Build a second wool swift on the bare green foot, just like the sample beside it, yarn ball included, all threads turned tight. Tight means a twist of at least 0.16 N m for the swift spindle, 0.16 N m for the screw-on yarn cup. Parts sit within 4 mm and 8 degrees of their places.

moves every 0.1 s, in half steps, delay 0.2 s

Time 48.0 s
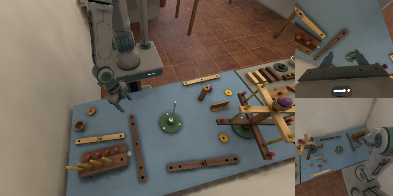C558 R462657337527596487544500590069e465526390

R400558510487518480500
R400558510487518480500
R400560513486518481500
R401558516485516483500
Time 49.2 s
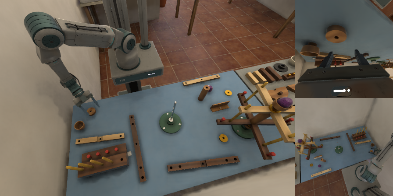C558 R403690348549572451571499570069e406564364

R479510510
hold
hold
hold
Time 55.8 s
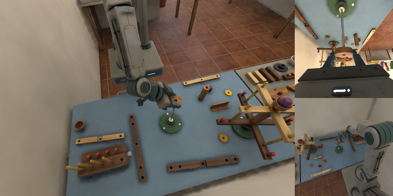C558 R529635329569571517476501597054e471530380

hold
hold
hold
R500520500
R500544500
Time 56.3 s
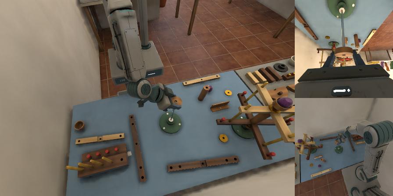C558 R529637329569571517476501597054e472531379

R500574500e516532453
R498592499
R500604500
R501608498
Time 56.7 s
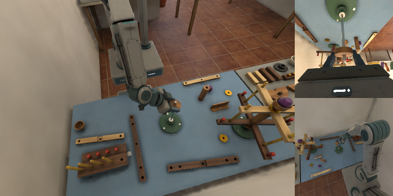C558 R529650330569571517476500597054e474537370

R499610497
R499608497
R501600498
R501586498
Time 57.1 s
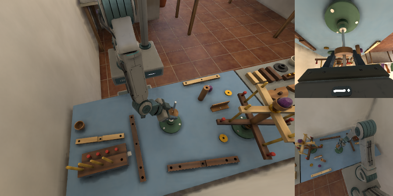C558 R529672330569571517476500597054e476550355

R501564498
R501544498
R501520498
R501506498
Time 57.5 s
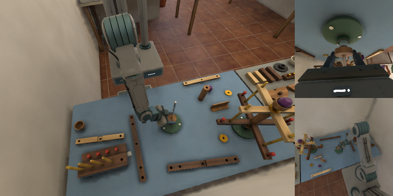C558 R529685330569571517476500597054e476559347

hold
hold
R501500498500500500513
hold
hold
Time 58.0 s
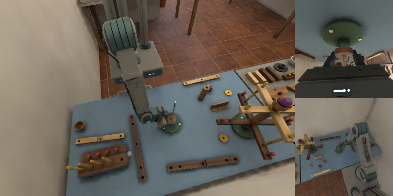C558 R529687329568571517476500597067e477561346

hold
R491490499
R479478496
R467468488
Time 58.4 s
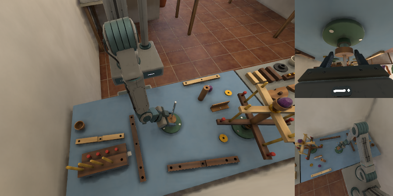C558 R528686329568571517476500597067e476561346

R461462479
R467468464
R482478447
R509492432
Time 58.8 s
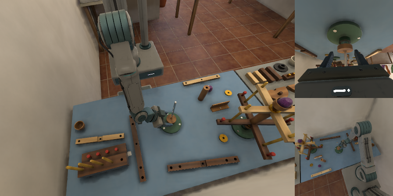C558 R522679325569571516476501597067e473556349

R538504417
R562510417500500500491
R580512423
R591512435
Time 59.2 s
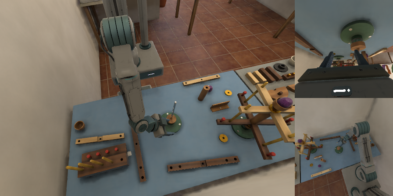C558 R527679310569571517476500597062e477562345

R600514446e559550486
R607516458e563550491
R610514467e561550495
R611514477e559548501
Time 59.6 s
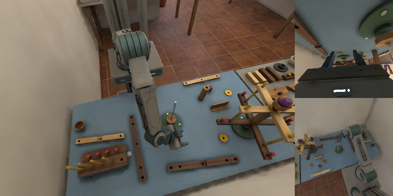C558 R547682298568571517476500597058e488573342

R611516487
R615518497
R615520504
R612522512
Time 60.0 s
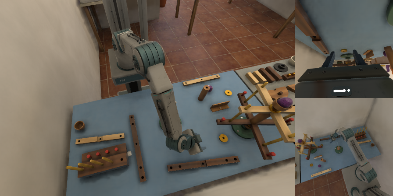C558 R569686295568571517476500597058e500583342

R609524520
R603524525
R592526527500502500500
R573524527
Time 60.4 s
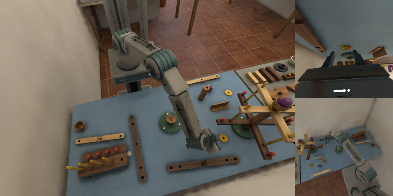C558 R591690298568571517476500597058e512593345

R554522524
R532516517499502497500
hold
hold
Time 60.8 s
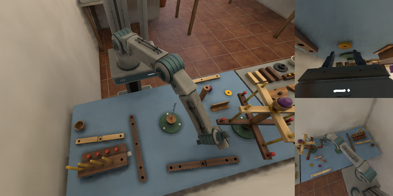C558 R603695303568571517476500597058e518600348

R498498499500500500500
hold
hold
R499510504
R498520506
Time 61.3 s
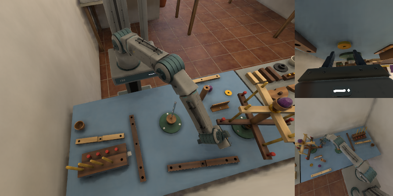C558 R603695303569571517477500597058e518600348

R499526504
R499522502
R500514500
hold
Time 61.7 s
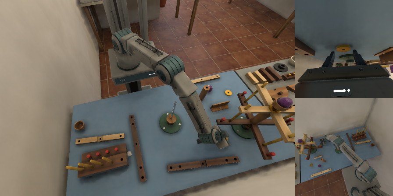C558 R603698304569571517477500597058e519602348

hold
R500500500500500500460
R500500500500500500460
R500500500500500500460
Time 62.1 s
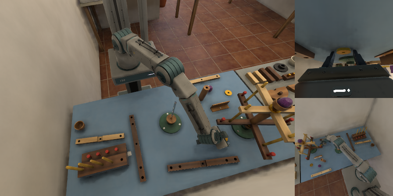C558 R603700304569571517477500597058e519604348

R500500500500500500490
R500500500500500500490
R500500500500500500490
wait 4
R493488500500496500500
R482474498500492500500
R459458492500482500500
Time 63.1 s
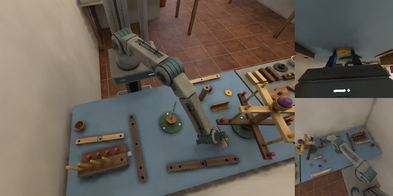C558 R603700304569571517477500597043e519604348

R437450490500472500500
R420440488500464500500e469468485
R411434489500460500500
R411428494499458502500
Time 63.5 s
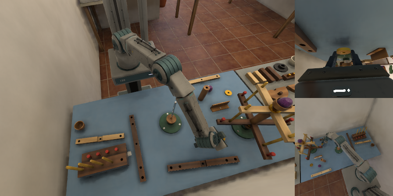C558 R592690302565571528460500592043e513597345

R410428498499458502500
R411424504502456501500
R411420511502456501500
R414420518502456501500
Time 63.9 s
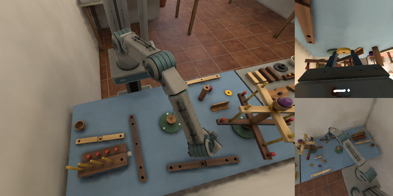C558 R574676302554571545436501576043e507590343

R417418524500458500500
R420418531502458501500
R420416534502458501500
R421418536502456501500
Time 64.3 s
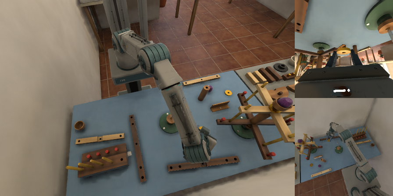C558 R560662305541571557418501558043e502583343

R421420539500456500500
R420422541502456501500
R420424541502458501500
R429436535502464501500
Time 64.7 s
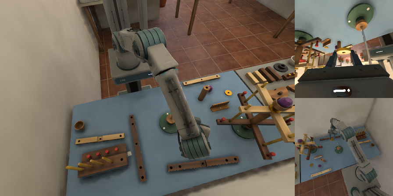C558 R542644313520571567404501528043e497568349

R442450529500470500500
R453466524502476501500
R463476519502482501500
R477488509
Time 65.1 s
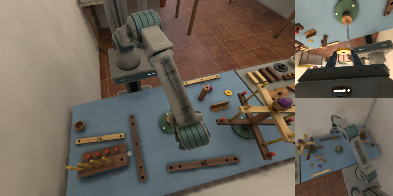C558 R531634319507571570400501509043e495560353

R492494504500496500500
hold
hold
hold
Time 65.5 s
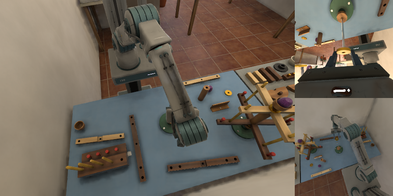C558 R527632321502571571400501503043e493557355

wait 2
R499502516
R500504533
R501506546
R501506546
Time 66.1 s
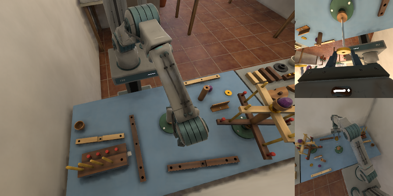C558 R527632323502570571400501503043e493555356

R501512532
R501516517
R501520506
R499518502e510508499
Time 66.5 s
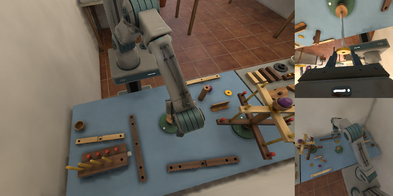C558 R527634331502571571400501503043e493551360

R500510500
R500502500
hold
hold
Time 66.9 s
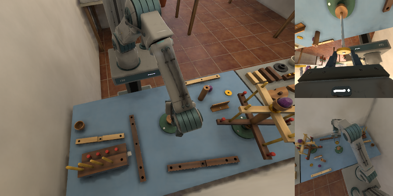C558 R527637331502571571400500503043e494552360

hold
R500518500
R500540500
R500568500
R501584498
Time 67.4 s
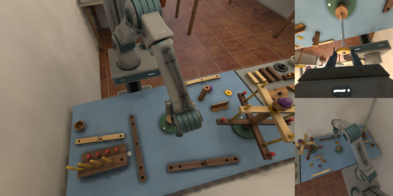C558 R527641331502571571400501503043e495554359

R501598498
R501602498
R501602498
R501600498
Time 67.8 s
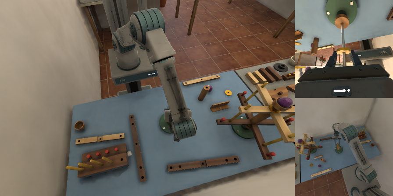C558 R527659331502570571400500503043e498563353

R501592498
R501578498
R501556498
R501536498
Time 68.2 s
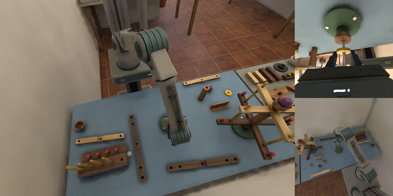C558 R527678331502570571400500503043e500574347

R501518498
hold
R501500498
hold
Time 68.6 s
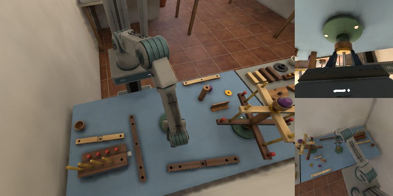C558 R527683331502570571400500503043e501577345

hold
R500500500
hold
hold
hold
R500500500500500500512
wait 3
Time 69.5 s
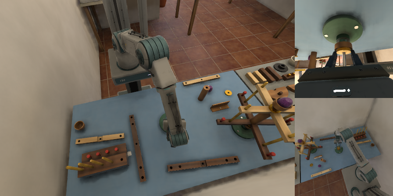C558 R527683331502570571400500503055e501577345

R501494496
R500484481500504500500
R503476466498512499500
R509478451496524499500
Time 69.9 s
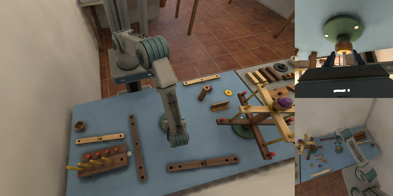C558 R527681330503570571400500504055e501577345

R516486443494534501500
R524500439496540502500
R529510442496540502500
R530516443494540501500
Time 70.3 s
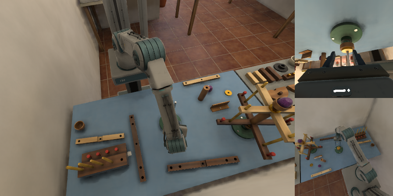C558 R530679319517573567403500524055e497578343

R532518444494540501485
R535520444494540501500
R535520444494540501500
R535518444494540501500
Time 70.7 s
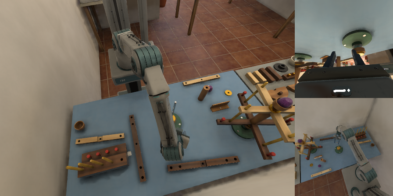C558 R536682309531575559412500547041e496582340

R535518444496540502500
R535518444496540502500
R536516442495540504500
R534512441495542504500
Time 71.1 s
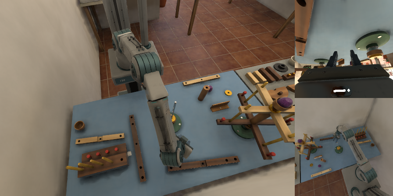C558 R544686296546577545430500572040e495589338

R532512440496542502500
R530512441496540502500
R528514439497540505500
R528512439497540505500
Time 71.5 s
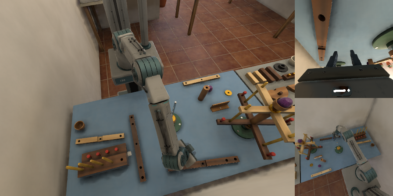C558 R550689286553579530451500587040e496591337

R526514443498538503500
R521516449498534503500
R516516465498526503500
R509508482499514502500
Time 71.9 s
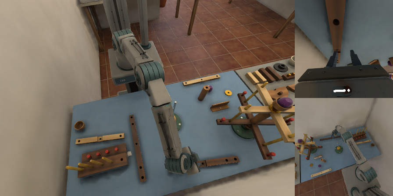C558 R555692273557581513478500598040e498598337

hold
hold
hold
hold
R501514496500506500500
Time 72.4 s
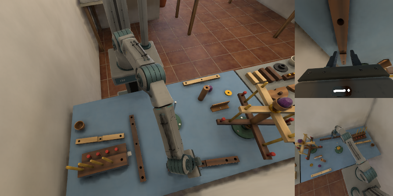C558 R557693270557582509484500599040e499600337

R502528494500512500500
R501540496
R501534498
R500522500
R500508500
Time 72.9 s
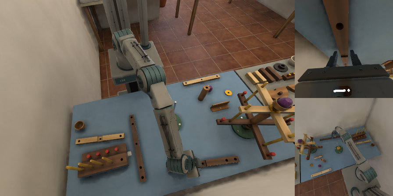C558 R557699269557582506489500599040e499604336

hold
R498500499500500500460
hold
R500500500
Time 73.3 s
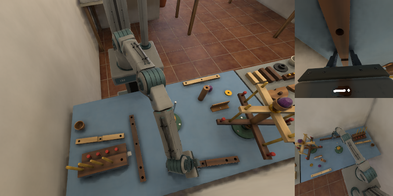C558 R557700269557582506489500599038e499605336

hold
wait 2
R497486505
R491470511
R482446524e499424516
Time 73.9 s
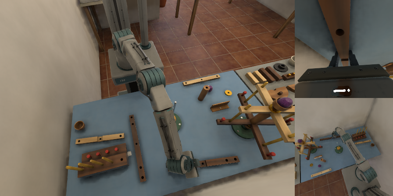C558 R557700269557582506489500599030e499605336

R470432538
R462420550500494500500
R455416557500486500500
R453414560500482500500
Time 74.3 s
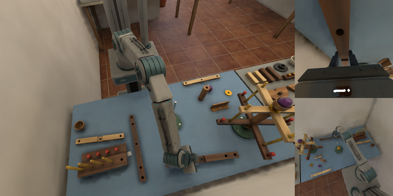C558 R553690275557582506489500599030e499591339

R454414563502482501500
R454416566502482501500
R454418566502480501500
R456416567501480498500
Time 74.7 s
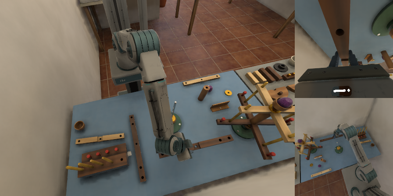C558 R542671289555582513477501597030e492566347

R459416566501480498500
R460416567502482501500
R460416567502482501500
R464416565502482501500
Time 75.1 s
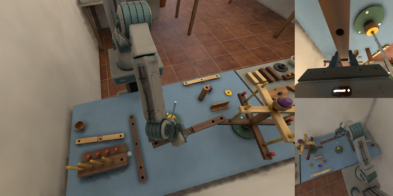C558 R534654302554582520464501593030e486551358

R465420561500482500500
R471432551500484500500
R475446541502488501500
R480460530502490501500
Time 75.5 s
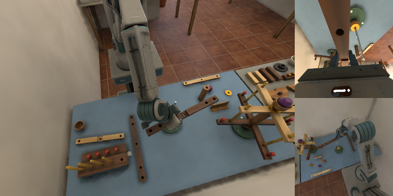C558 R527638314551582525454501589030e481539370

R485470523
R493482514501496498500
hold
hold
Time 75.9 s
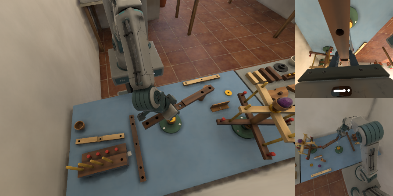C558 R524632319549582528450500586030e479535375

hold
hold
hold
hold
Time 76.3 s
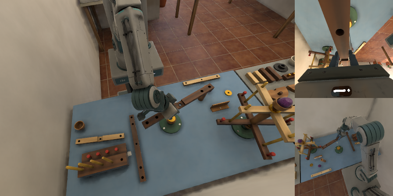C558 R524632319549582529449500586030e479535374

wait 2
R492502512
R485504523
R480506530
R481510528
R490514519
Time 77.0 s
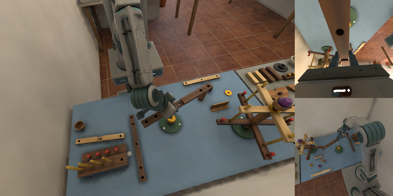C558 R522633322550582529449500586030e477534377

R494516508
R500516500
R500514500
R500508500
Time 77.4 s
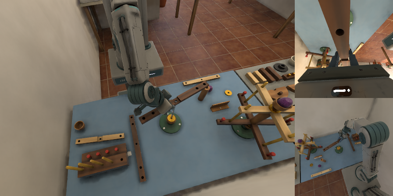C558 R520636325549582529449500586030e477534377

hold
hold
hold
hold
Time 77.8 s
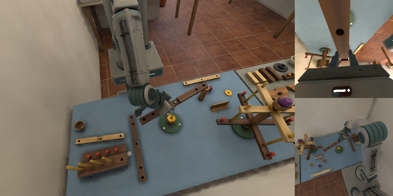C558 R520637325549582529449500586030e477534376

R500516500
R500536500
R500564500e518522466
R500582500
R500594500
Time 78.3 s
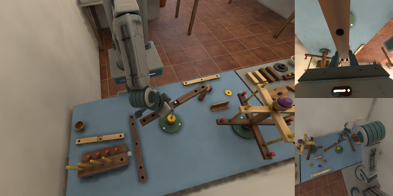C558 R520644325549582529449500586030e479536373

R500598500
R498598499
R501596498
R501586498
